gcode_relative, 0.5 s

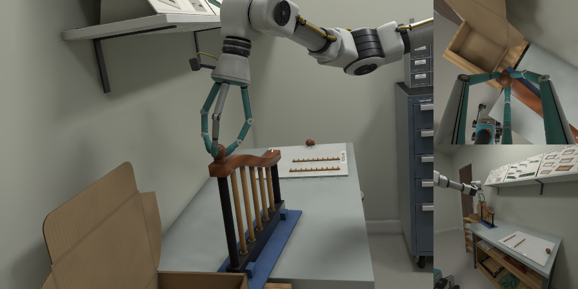R 790 -259 330, 34 4 -94, -43 -88 -20, 26, tips 0 -19 199, 15 8 199, -15 14 199. Base. Camera 948 562 560, -18 -95 -25, -96 22 -14

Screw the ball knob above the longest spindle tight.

G91 G1 X0.0 Y0.3 Z-0.1 A-10.7 B1.7 C30.1 S33.0
M100 (thumb) 0.0 -11.1 3.0
M100 (index) 14.3 2.3 3.2
M100 (middle) -11.6 13.3 4.1
